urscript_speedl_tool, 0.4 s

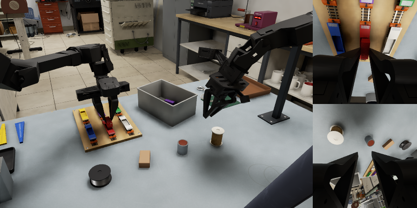R 134 303 502, -43 90 7, -67 -26 -69, 26. L -148 377 588, 8 98 -16, 90 0 43, 14. Camera 428, 0 49 87, 100 0 0

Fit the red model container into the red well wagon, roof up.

speedl(in_tool([0.000, 0.000, 0.000, 0.00, 0.00, 0.00]), a=5) # right
rq_move(153) # right
speedl(in_tool([-0.004, -0.004, 0.000, 0.02, -0.02, 0.00]), a=5) # left
rq_move(208) # left
